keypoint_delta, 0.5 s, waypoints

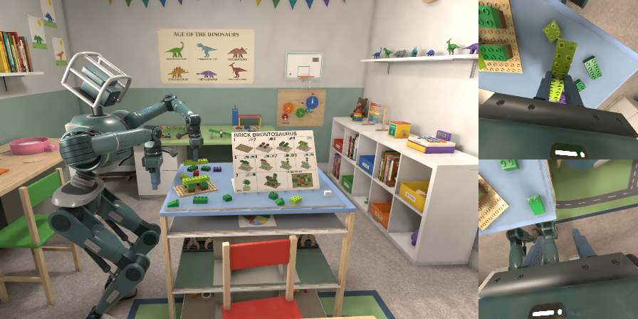R -335 452 1077, 0 100 -2, 7 -2 -100, 54. L -236 471 1479, 0 100 1, -27 -1 96, 25. Base. Camera 584, 0 31 95, 100 0 0

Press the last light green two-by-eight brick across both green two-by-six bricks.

R500500500500500500500500500 L513499366504500476496499525 B500500500
